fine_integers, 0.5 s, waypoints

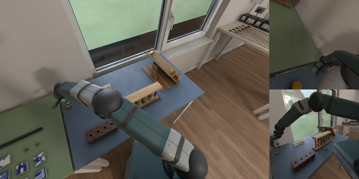R 325 707 858, 0 -1 -100, 37 93 -1, 63, tips 16 8 124, 24 86 125, 7 85 125. Base. Camera 12 184 1530, 58 8 -81, 13 -99 0
32457,70665,85820,5836,30846,-110,6252,1553,804,12443,2429,8574,12484,667,8538,12496,0,0,0

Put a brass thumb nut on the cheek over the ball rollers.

32322,71656,82820,5860,30839,57,6274,1538,742,12403,2429,8578,12481,671,8557,12503,-20,0,1
